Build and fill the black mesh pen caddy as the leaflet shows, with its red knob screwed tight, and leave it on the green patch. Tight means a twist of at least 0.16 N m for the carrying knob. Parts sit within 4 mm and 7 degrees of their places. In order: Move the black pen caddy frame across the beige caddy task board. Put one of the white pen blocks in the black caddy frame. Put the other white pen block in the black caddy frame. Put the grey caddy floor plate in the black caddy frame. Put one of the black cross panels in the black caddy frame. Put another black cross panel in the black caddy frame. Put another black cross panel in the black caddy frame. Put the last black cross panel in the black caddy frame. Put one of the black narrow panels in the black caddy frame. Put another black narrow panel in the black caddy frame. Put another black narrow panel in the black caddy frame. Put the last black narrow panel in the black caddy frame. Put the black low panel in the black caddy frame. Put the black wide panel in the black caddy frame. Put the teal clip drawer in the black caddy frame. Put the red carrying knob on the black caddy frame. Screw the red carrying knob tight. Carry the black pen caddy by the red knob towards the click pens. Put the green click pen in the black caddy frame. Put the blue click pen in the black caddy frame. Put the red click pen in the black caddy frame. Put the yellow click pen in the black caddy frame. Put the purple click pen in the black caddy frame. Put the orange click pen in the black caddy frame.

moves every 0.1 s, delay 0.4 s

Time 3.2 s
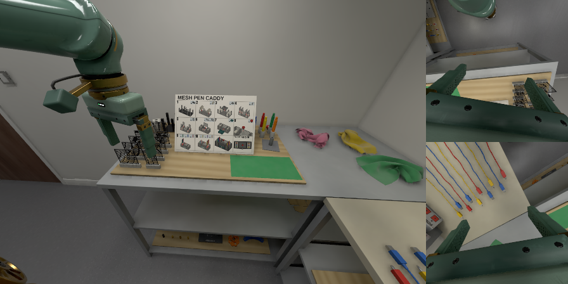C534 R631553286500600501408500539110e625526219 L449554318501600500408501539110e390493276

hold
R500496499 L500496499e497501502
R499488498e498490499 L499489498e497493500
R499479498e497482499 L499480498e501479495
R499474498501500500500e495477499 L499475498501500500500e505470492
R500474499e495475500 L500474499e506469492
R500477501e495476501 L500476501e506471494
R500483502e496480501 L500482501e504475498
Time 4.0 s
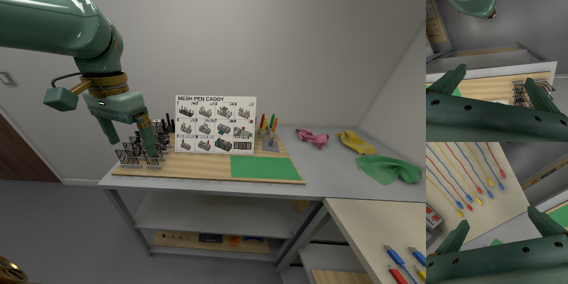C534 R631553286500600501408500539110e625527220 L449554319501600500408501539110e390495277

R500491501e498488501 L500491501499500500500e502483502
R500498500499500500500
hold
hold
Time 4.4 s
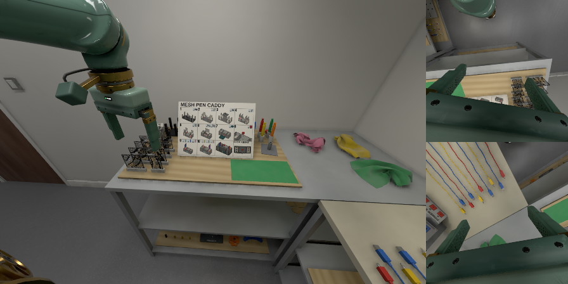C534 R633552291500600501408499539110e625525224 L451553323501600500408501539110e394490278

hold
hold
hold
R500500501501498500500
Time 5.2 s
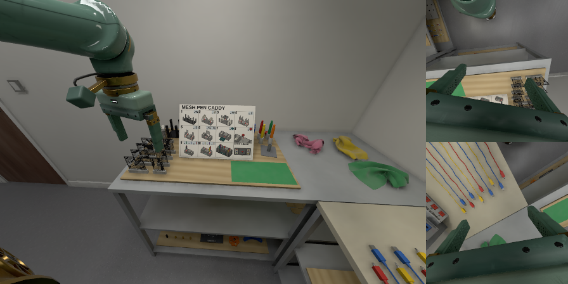C534 R633554292500600501408500538110e625526225 L452554324501600500408501539110e395490279

R497505508504486500500e501502499
R495506510505484501500e501503499
R493508512507482501500e501502496 L500500500
R492509513509481501500e502503494
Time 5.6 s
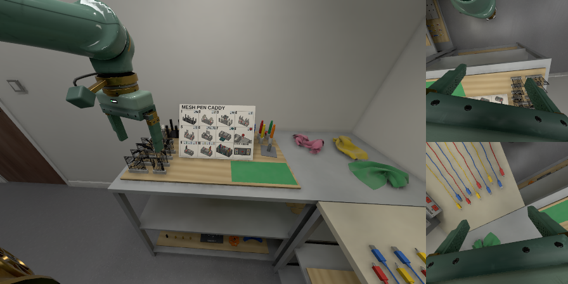C534 R633556294500600505404498526110e625527224 L452554324501600500408501539110e395490279

R490508516510480502500e502504495
R487507518512478503500e502504495
R484508519514477503500e503507495
R481507521516477503500e503507494
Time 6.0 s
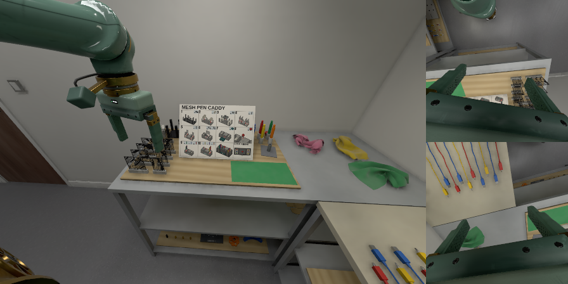C534 R630558299497599513400496501110e626527223 L452554324501600500408501539110e395490279

R477504524518478504500e503507495
R475502524520479505500e502507493
R473498524523480506500e503507493
R472495525525482506500e503508492
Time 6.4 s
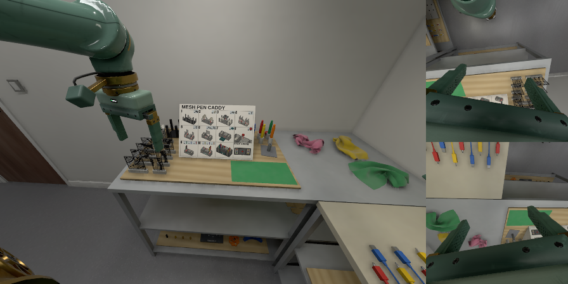C534 R625562306488596527404496472110e626529222 L452554324501600500408501539110e395491279

R472490526527484506500e503506492 Le500499500
R473486524528487507500e504507492
R476482523528491508500e503508493
R481478522529496508500e503507492
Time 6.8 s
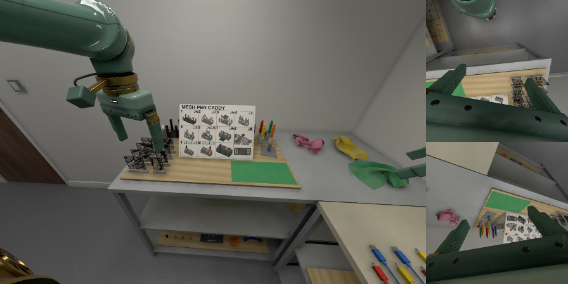C534 R612562318468581550419505441110e628532220 L452554324501600500408501539110e395490279

R487475521530500507500e503507492
R492474519529504506500e503506492
R498475518527508506500e502506494
R504477517524511504500e501504497
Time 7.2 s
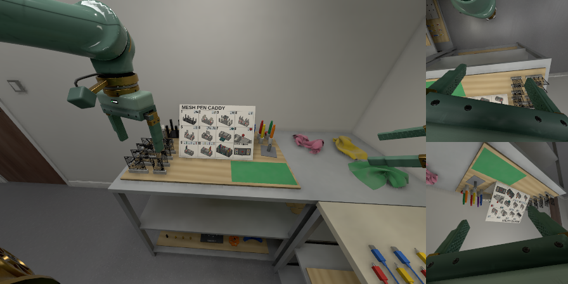C534 R603555328454552572427523436110e629535217 L452555324501600500408501539110e395491280

R509483514520515502500e501502499
R513491512515518500500e501503500
R517500510508520498500e500502501 Le499502499
R520506507502521497500
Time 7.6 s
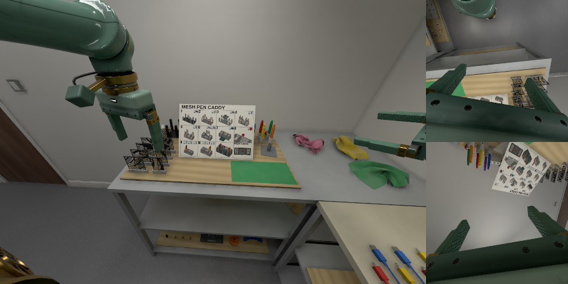C534 R601545336459518589420539455110e629537215 L452555324501600500408501539110e395490279

R523515503496522497500e499496503
R525519498492522498500e500498501
R527524494487521500500e500498501
R527527489483520502500e500496501
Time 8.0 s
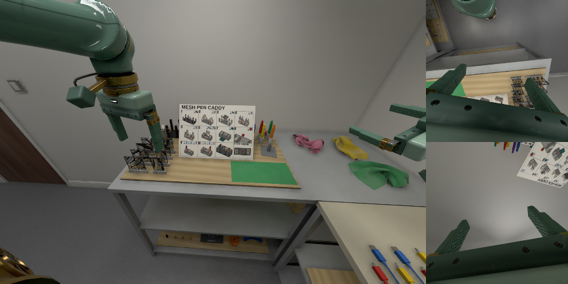C534 R607543340481505598413545481110e629537215 L452554324501600500408501539110e395490279

R524528483481519503500e500496500
R521529477479518505500e500495500
R516529473477516506500e499494499 Le500499501
R511527470477514507500e499494499
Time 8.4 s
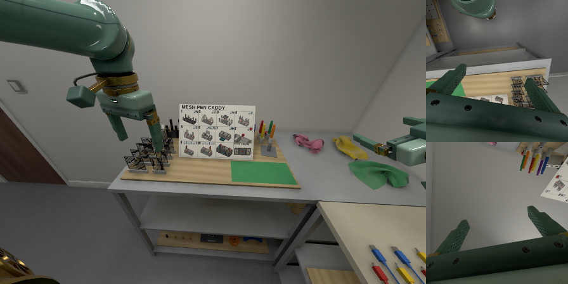C534 R618552339512519598411545502110e629536216 L452554324501600500408501539110e395490279

R505525467476511508500e499496498
R500521465476509509500e499495498
R496519463477507509500e499494498
R492515463478505509500e499494498
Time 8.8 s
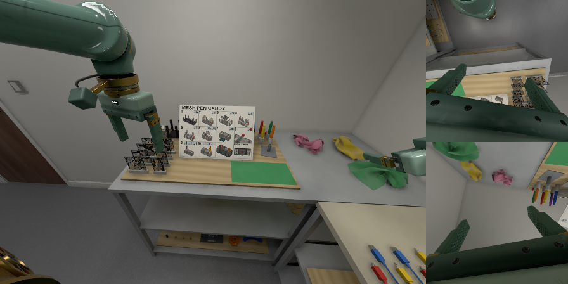C534 R626565330532548582409541511110e629535216 L452555324501600500408501539110e395491280

R489510464479503509500e499495499
R487507465480502509500e500498498
R486504467481500509500e500498498
R485501469482498509500e499496500
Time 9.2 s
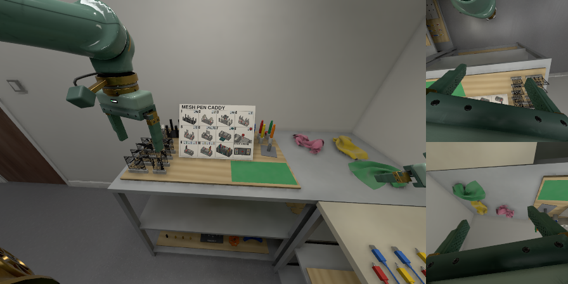C534 R625574314532575557406533509110e629532214 L452554324501600500408501539110e395491279

R485498470484497508500e499496500
R485496473485496507500e499495500
R486495475487495507500e499496500
R488495478489495507500e500499498
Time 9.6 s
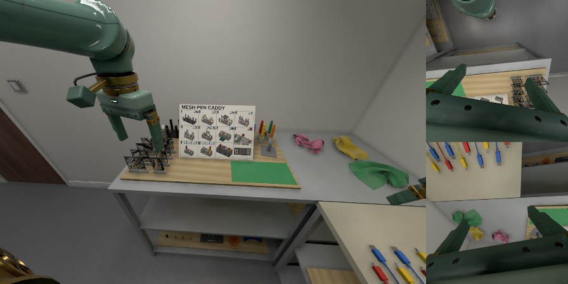C534 R619577298520593531402521501110e628531213 L452554324501600500408501539110e395490280

R489495480490495506500e500499498
R491494483491495505500e499496500
R492494486493496504500e499497501
R493494489494497503500e500499500
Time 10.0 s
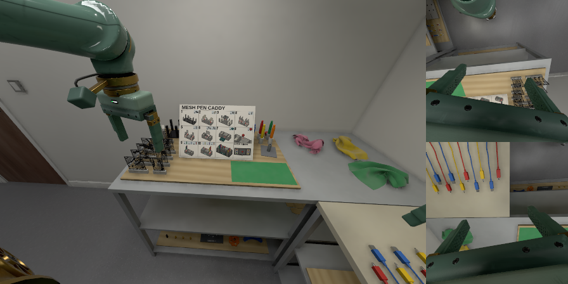C534 R614576289510598515401512491110e628530212 L452555324501600500408501539110e395490280

R494496491496497503500
R496497493497497502500
R498498495498498501500
hold
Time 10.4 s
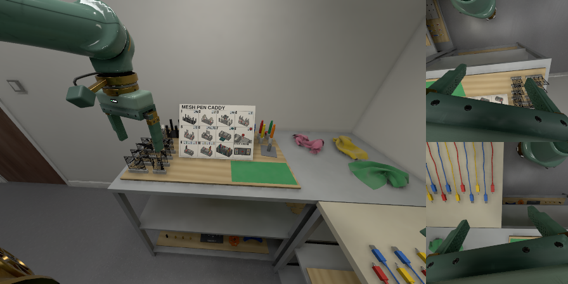C534 R610573281502600503402503482110e628529211 L452554324501600500408501539110e395490279

R499499499
hold
hold
hold
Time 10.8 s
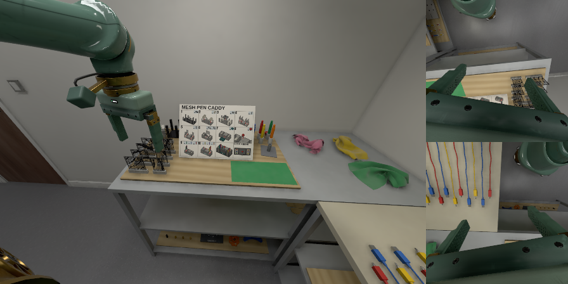C534 R608572279500600500402500479110e628529211 L452555324501600500408501539110e395491280

hold
L497499501501499500500
L493498503501498499500
L488497505502497497500
L482497508503496496500e486508490
L477498509503494496500e484510487
L474498510503493495500e481513486
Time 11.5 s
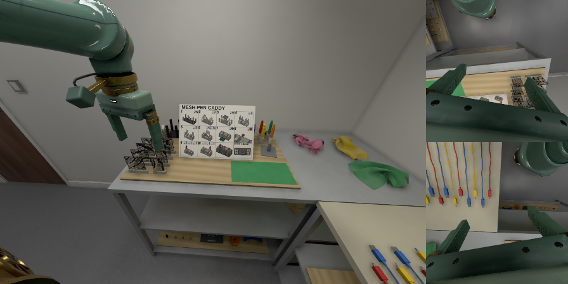C534 R608572279500600500402500479110e628529211 L451554325501600500408501538110e394491279

L471500511503493494500e477519486
L468503511503493493500e475523486
L467507511503494492500
L469511511503494491500
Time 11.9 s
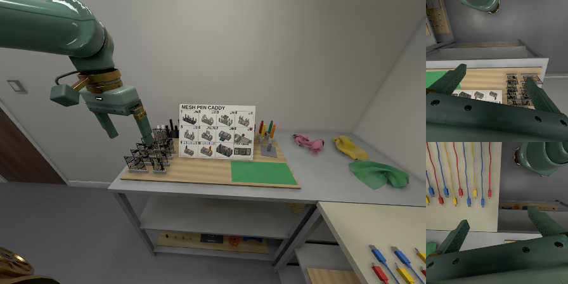C534 R608572279500600500402500479110e628529211 L442553329508600505405506531110e386496274

L472516511502495491500e477536493
L477521511501496491500e480540498
L483526511500498492500e483542502
L490529512500501492500e487543507
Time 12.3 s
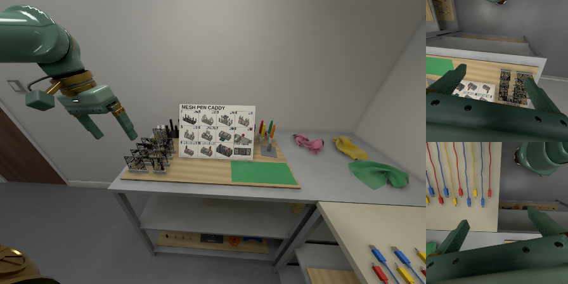C534 R608572279500600500402500479110e628529211 L430555333518598510404515523110e378504270

L498531513500503493500e491542512
L506531515500505495500e496541519
L514530516501508497500e501537524
L521527516501509498500e506530528
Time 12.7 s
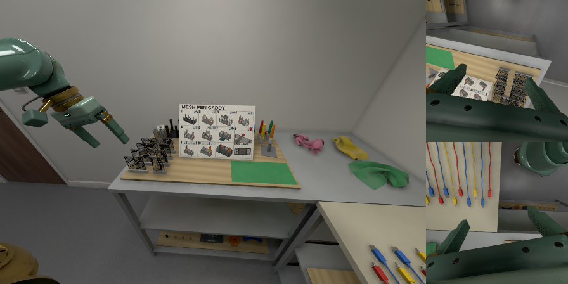C534 R608572279500600500402500479110e628529211 L421566338532594512407530520110e368525269

L525523516502510500500e509522529
L526519516502511502500
L527514516503512504500
L526510516504512506500e516509531
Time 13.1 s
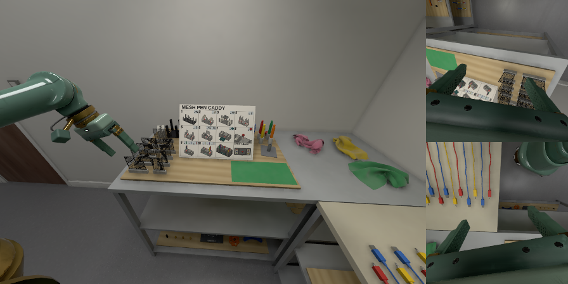C534 R608572279500600500402500479110e628529211 L426579345539592509411535529110e368541279

L523506516505511507500
L520502515506511508500e516500525
Re499502500 L517501514506510508500e515484520
L513496514507508509500e513479517
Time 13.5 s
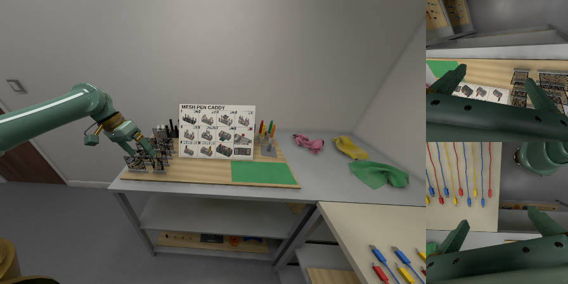C534 R608572279501600500402501479110e628529211 L436585351537593506415531543110e373546288

L509494513507507509500e513482515
L506495511505506508500e511488512
L504495510504505507500e509489509
Re500500500 L502495507504503506500e507490506
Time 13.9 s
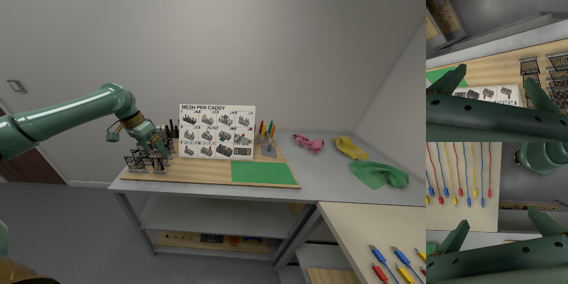C534 R608573279500600500402501479110e628529211 L444586358527596508420518558110e380545299

L501496505503502504500e506492503
L501497502502501502500
hold
L500499500
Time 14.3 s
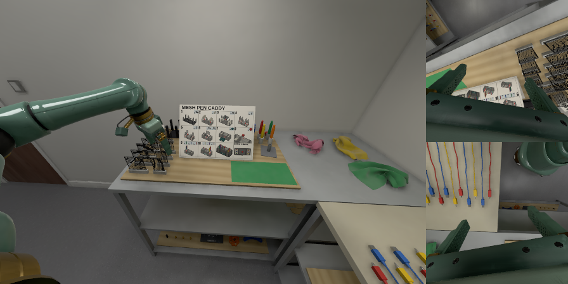C534 R609573279501600500402501479110e628529211 L447585363517598513424504565110e385540305

hold
hold
hold
B502505497
B505513492
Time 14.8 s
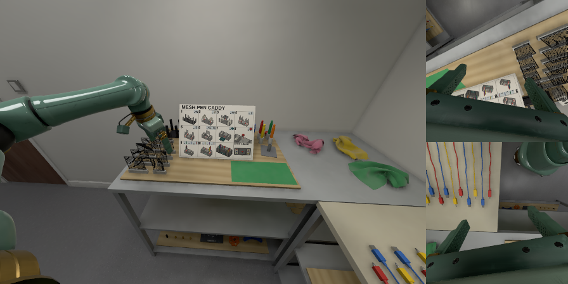C534 R608572279500600500402501479110e628529211 L447583364514598516425500566110e386537306

B508524485
R498499502499500500500 B511534479
B515543473
B518550469
B521556464
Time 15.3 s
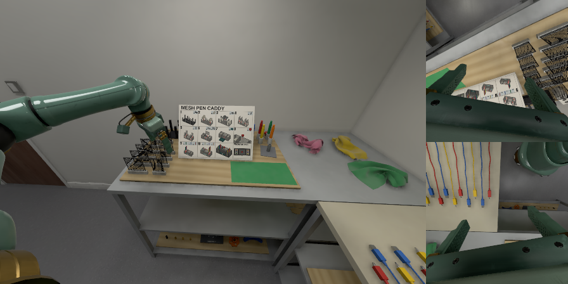C534 R608573279500600501402500479110e628529212 L447583364514598516425500566110e386537306

B523561461
B524564460
L499500500 B524565459
B524565459
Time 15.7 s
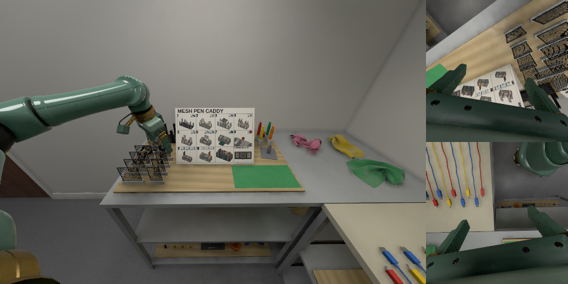C534 R608572279500600500402500479110e628529212 L447583364514598516425500566110e386537306

B523562461
B521557464
B518552468
B516545473
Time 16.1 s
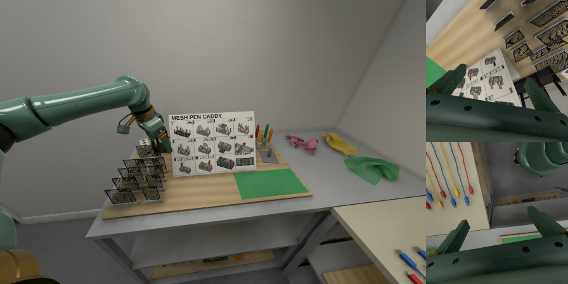C534 R609572279500600500402500479110e629529211 L447583364514598516425500566110e386537306

B513535478
B509525484
B505515490
hold
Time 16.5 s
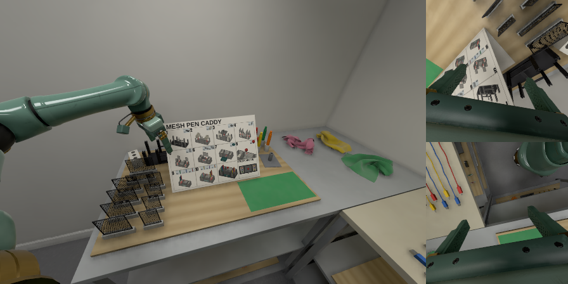C534 R608572279500600500402500479110e628529211 L447584364514598515425500566110e386537305

hold
hold
hold
hold
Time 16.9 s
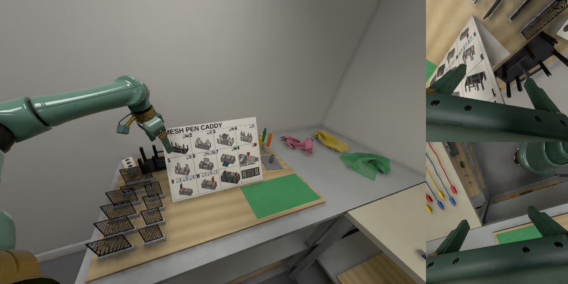C534 R609572279500600500402500479110e628529211 L447584364514598515425500566110e386537305

L488503509500500500460
L478505519500500500460
L474506531500500500460
L476505540500500500460
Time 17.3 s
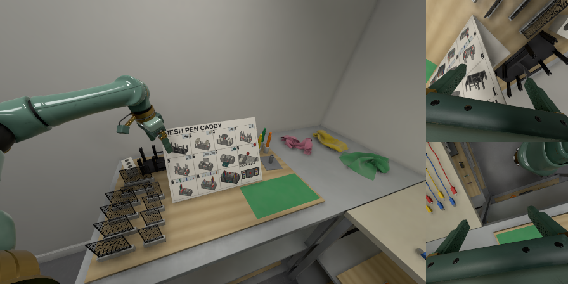C534 R608572279500600500402500479110e628529211 L447583364514598516425500566110e386537306

L480506547500500501470
L486509550
L498513547
L507519540
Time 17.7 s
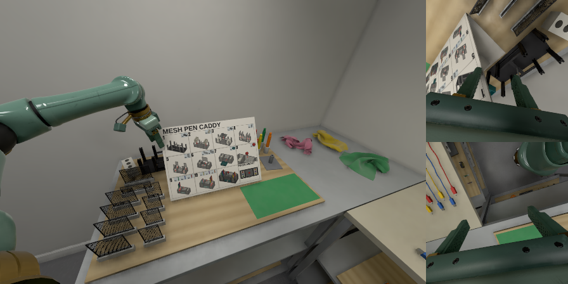C534 R608572279500600500402500479110e628529211 L440585371514598515425501566056e387538307

L509523528
L507523517
L503514508
hold
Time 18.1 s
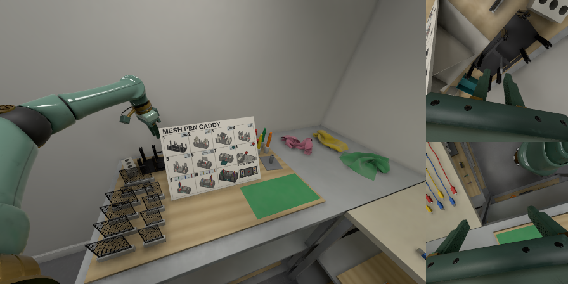C534 R608572279500600500402500479110e628529211 L434589390514598514425501567026e398538316

hold
hold
L500500500
hold
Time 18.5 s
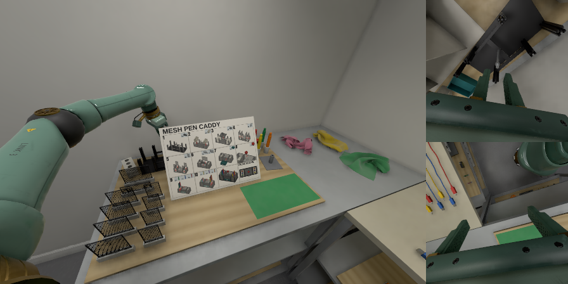C534 R608572279500600500402500479110e628529211 L437598399514598514425501566026e408542321

L501506499
L502516499501499499500
L502525500e499508500
L501529500501500499500e501509502
L501526500
